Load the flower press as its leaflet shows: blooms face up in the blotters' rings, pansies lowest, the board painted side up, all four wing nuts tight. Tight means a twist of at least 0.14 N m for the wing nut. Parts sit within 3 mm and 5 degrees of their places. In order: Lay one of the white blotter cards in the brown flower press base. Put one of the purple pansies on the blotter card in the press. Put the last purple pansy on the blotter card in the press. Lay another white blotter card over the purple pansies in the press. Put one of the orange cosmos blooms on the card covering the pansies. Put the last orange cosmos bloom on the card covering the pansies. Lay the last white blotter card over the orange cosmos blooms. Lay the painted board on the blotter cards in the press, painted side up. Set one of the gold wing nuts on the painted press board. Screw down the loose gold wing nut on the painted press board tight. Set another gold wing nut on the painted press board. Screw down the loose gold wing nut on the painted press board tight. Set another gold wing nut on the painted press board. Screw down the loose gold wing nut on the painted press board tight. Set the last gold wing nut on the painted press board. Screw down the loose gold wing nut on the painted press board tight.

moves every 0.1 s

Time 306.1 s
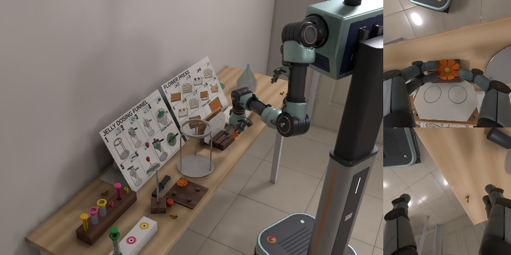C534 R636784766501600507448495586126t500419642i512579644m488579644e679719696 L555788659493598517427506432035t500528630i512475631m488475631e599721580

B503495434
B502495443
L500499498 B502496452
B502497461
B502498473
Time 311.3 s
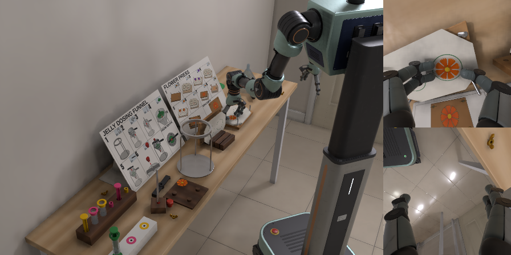C534 R670784771503600506469495595126t500419642i512579644m488579644e697719692 L558804718500600500420500441044t500532629i512470631m488470631e586721647

hold
hold
hold
L501488499
L502476498500499500500t500503503i500497503m500497503
L508470494500493498500t500503502i500497502m500497502
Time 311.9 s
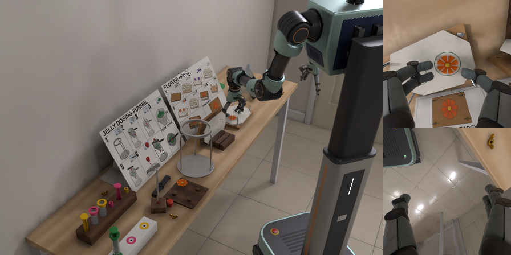C534 R670784771503600506469495595126t500419642i512579644m488579644e697719692 L559798718501600500421501439049t500534631i512467632m488468632e587722645

L516472487500486495500t500502502i500498502
L522479474501476493500
L523487460503469492500
L518497446505471494500
L509504438506479496500
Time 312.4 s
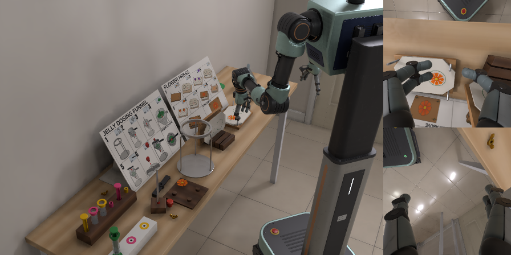C534 R670784771502600506469495595126t500419642i512579644m488579644e697719692 L569791699510599508455512412051t500535632i512466633m488466633e590725623

L502510434506487497500
L499514434505494498500
L499515436505498497500
L500514436504499496500
L500513435502499494500
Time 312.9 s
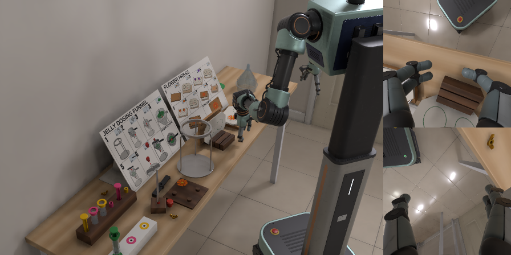C534 R670784771503600506469495595126t500419642i512579644m488579644e697719693 L569798665514597518464522409051t500535632i512466633m488466633e581714586

L501512434501498493500
L499510434499496492500
L496509434497493492500
L492507434495489492500
L488505436493486492500
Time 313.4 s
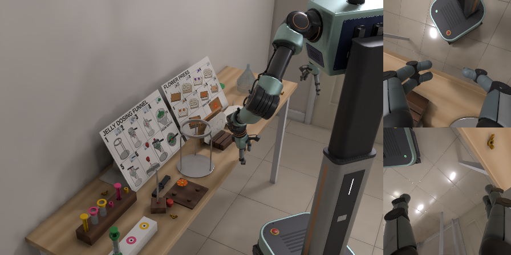C534 R670784771503600506469495595126t500419642i512579644m488579644e697719693 L566803630526595516479522405051t500535632i512466633m488466633e567693568

L482503437491483493500
L477502438489480494500
L471501443489477496500
L465499444488474497500
L460497449487473499500
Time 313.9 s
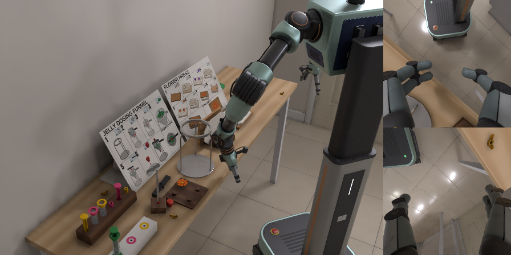C534 R670784771503600506469495595126t500419642i512579644m488579644e697719693 L553804602530595509516504401051t500535632i512466633m488466633e554677565

L457495454488472500500
L451492461489471501500
L446490469491472502500
L443489481494476504500
L440487491497482505500
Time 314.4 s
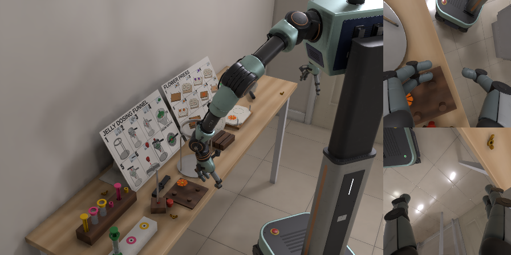C534 R670784770503600506469495595126t500419642i512579644m488579644e697719693 L522799583523597506564489424051t500535632i512466633m488466633e545672570

L439486503501495507500
L440487512503508508500
L451490517502518508500
L462491516501522508500
L480494509501515505500
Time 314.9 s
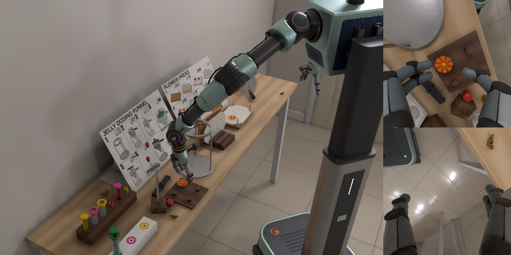C534 R670784771503600506469495595126t500419642i512579644m488579644e697719693 L496794590512599506547499412051t500535632i512466633m488466633e540675579

L494497503500507503500
L502499499500501501500
hold
hold
hold
hold
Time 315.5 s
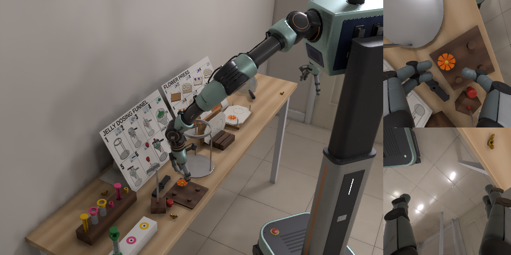C534 R670784770503600506469495595126t500419642i512579644m488579644e697719693 L495794590511599506545500411051t500535632i512466633m488466633e539675579

hold
L502499500
L502499500
L502499500
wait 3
L501507499
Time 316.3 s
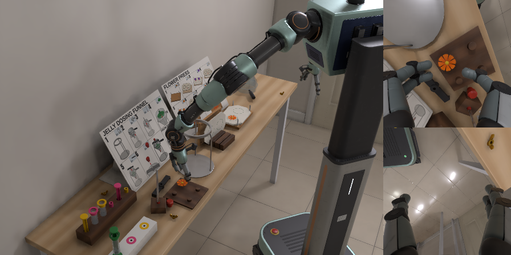C534 R670784771503600506469495595126t500419642i512579644m488579644e697719693 L495794590511599506545500411051t500535632i512466633m488466633e539675579

L501516499
L501522500500500501500
L500522500
L501518500
L502513500
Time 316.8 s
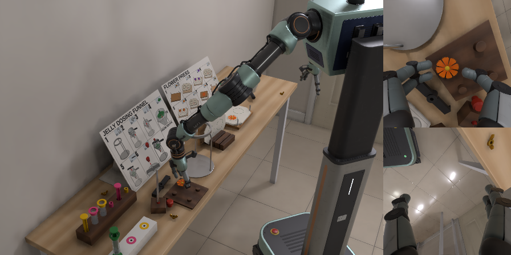C534 R670784770503600506469495595126t500419642i512579644m488579644e697719693 L495805590511599506545500411051t500535632i512466633m488466633e544689584

L502507499
hold
hold
hold
Lt500494497i500505497m500505497
hold
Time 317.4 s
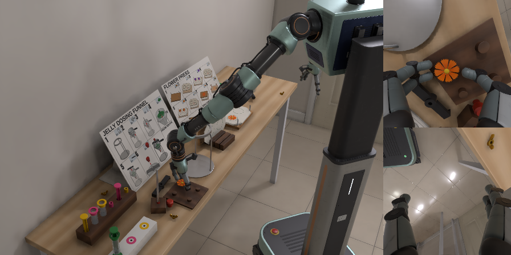C534 R670784770503600506469495595126t500419642i512579644m488579644e697719693 L495807590510599505545500411049t500534631i512467633m488467632e545692586

Lt500495498m500505498
Lt500499500i500504500m500505500
Lt500496500i500501500m500500501
Lt500494499i500502499m500500499
L501499500t500497500i500503500m500502500
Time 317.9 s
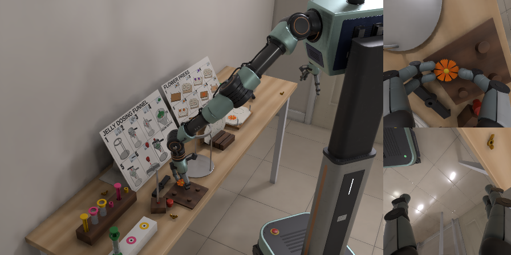C534 R670784771503600506469495595126t500419642i512579644m488579644e697719693 L495807590510599505545500411038t500527629i512472631m488472631e545691586

Lt500500499i500502499m500503499
Lt500499499i500503499m500505499
Li500502499
hold
Li500502500
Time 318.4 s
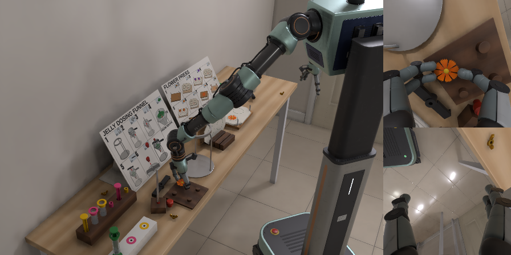C534 R670784771503600506469495595126t500419642i512579644m488579644e697719693 L495807590510599505545500411036t500527629i512474630m488473630e545692586

hold
hold
L502489498t500497499
L506481496500501500500
L520484489499505501500
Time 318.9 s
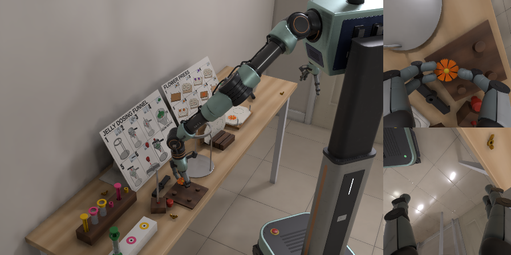C534 R670784771503600506469495595126t500419642i512579644m488579644e697719693 L496803590510599505545500411035t500527629i512474630m488474630e544686582

L536492484498510502500t500496499i500503499m500504500
L550498485498516502500
L557502492499522501500
L560505505502526499500m500503499
L558506518504528498500t500497499
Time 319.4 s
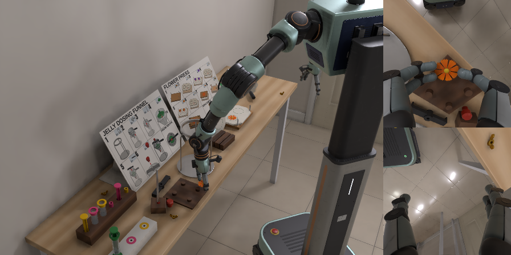C534 R670784770503600506469495595126t500419642i512579644m488579644e697719693 L521803585509600500514499401035t500527630i512475630m488474631e546672570

L552506529506528498500i500502499m500502499
L548505538507526499500t500498499
L542503545507523500500
L538501550507522500500
L532500552506519501500
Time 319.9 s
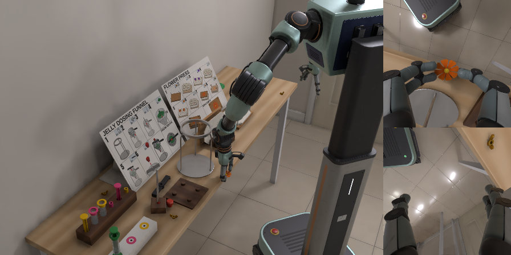C534 R670783771503600506469495595126t500419642i512579644m488579644e697719693 L545805606511599507469511406035t500527630i512475630m488474631e554678566

L528498556505516502500
L523496558504512503500i500501500
L519493559503510504500
L516491558502507505500
L513489560502505505500
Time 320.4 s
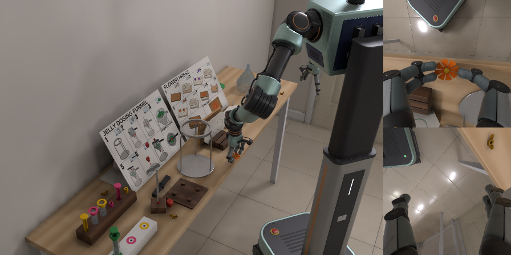C534 R670784771503600506469495595126t500419642i512579644m488579644e697719693 L555804634508599511449514415035t500527630i512475630m488474631e566695570

L511487561501503504500
L509486560500500503500
L509485561
L509485559499498500500
L509486559498498499500
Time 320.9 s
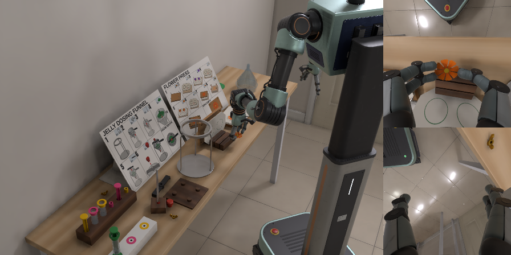C534 R670784771503600506469495595126t500419642i512579644m488579644e697719693 L561796669503599512447511416035t500527630i512475630m488474631e580715589

L509488560498498498500
L509490560498499498500
L509491561498500498500
L509493561498502498500
L509495561498504499500
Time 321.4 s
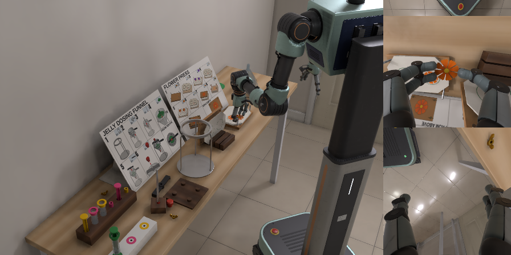C534 R670784771503600506469495595126t500419642i512579644m488579644e697719693 L565792702507599507448510415035t500527630i512475630m488474631e588725623

L508497561497506501500
L507498560497508503500
L506497557497510505500
L504498548497511506500
L502498530499508505500
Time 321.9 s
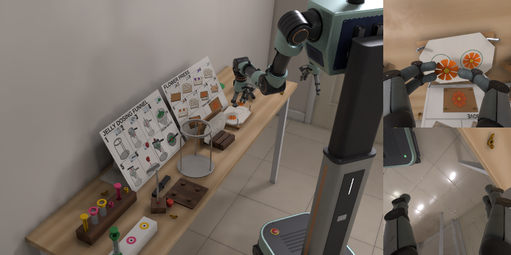C534 R670784771503600506469495595126t500419642i512579644m488579644e697719692 L568791732502600500435502424035t500527630i512475630m488474631e592718657

L501498511500504503500
hold
L500499497
hold
hold
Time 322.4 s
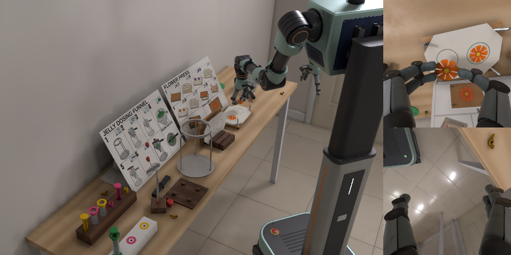C534 R670784770502600506469495595126t500419642i512579644m488579644e697719692 L569791735500600500432500427035t500527630i512475630m488474631e592717660

hold
hold
hold
hold
hold
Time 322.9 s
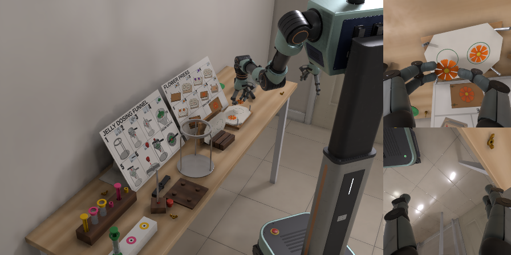C534 R670784771502600506469495595126t500419642i512579644m488579644e697719692 L569791735500600500432500427035t500527630i512475630m488474631e592717660

L500499499
L499500499
hold
hold
hold
L500507498
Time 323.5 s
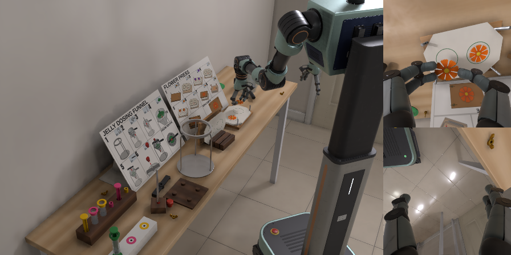C534 R670784771503600506469495595126t500419642i512579644m488579644e697719692 L568791735500600500432500427035t500527630i512475630m488474631e592717660

L499516498
L499522499500500499500
L499522499
L500517499
L500512499
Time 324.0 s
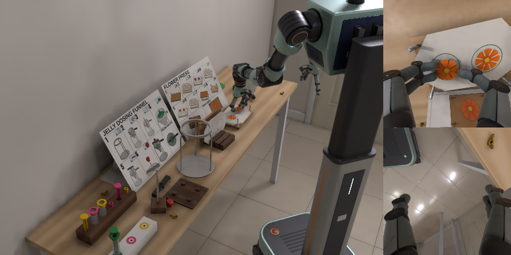C534 R670784771503600506469495595126t500419642i512579644m488579644e697719692 L568802735501600500432500427035t500527630i512475630m488474631e590715664

hold
hold
L501499498
hold
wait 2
L501500499
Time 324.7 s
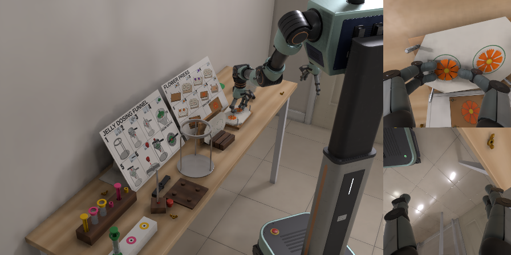C534 R670784771502600506469495595126t500419642i512579644m488579644e697719692 L568803735500600500432500427035t500527630i512475630m488474631e589714664

L502501499
L502501499
L501500499t500498499i500501499m500501500
L500500499t500499500i500501500
Lt500501500i500499500m500499500
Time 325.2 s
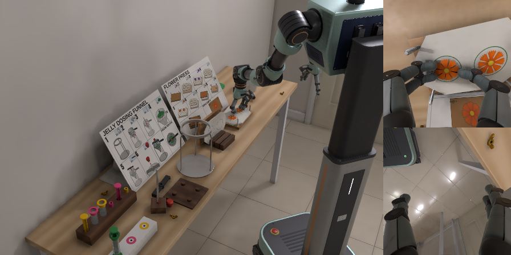C534 R670784771502600506469495595126t500419642i512579644m488579644e697719692 L568804735501600500432500427035t500527630i512475630m488474631e589714665

Lt500503500i500498500m500498500
Lt500504500i500496500m500496500
Lt500504500i500495500m500495500
hold
hold
